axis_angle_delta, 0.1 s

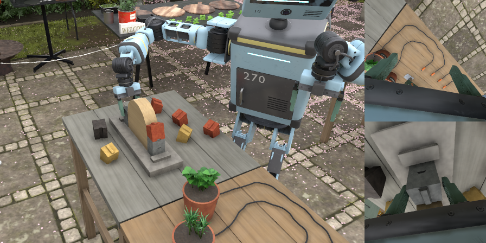R 347 -524 932, 17 26 -95, -84 54 0, 68. L 459 224 1219, 0 0 -100, 0 100 0, 110. Base. Camera 1465 262 1771, -76 -36 -55, -45 89 3

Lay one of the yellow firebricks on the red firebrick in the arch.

right position: 0.0 -0.1 0.6; rotation: -0.08 -0.98 -0.16 0.1; gripper: 8.6
left position: 0.0 0.0 0.0
base: 0.0 0.0 0.0
